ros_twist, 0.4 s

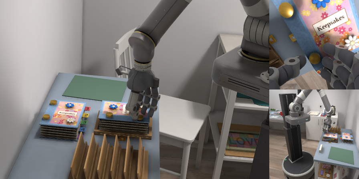R 332 319 99, 0 -4 -100, 8 -100 4, 31, tips 0 -28 176, 30 25 178, 0 26 178, -30 26 178. Base. Camera -428 1441 866, 51 -73 -45, -79 -60 7

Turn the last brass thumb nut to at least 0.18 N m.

twist: {linear: {x: 0.002, y: -0.001, z: -0.016}, angular: {x: 0.00, y: 0.00, z: -1.26}}
gripper: {position: 0.024}
thumb: {thumb_x: 0.000, thumb_y: 0.011, thumb_z: 0.000}
index: {index_x: 0.000, index_y: -0.009, index_z: 0.000}
middle: {middle_x: 0.000, middle_y: -0.011, middle_z: 0.000}
ring: {ring_x: 0.000, ring_y: -0.010, ring_z: 0.000}
cmd_vel: {linear: {x: 0.000, y: 0.000}, angular: {z: 0.000}}
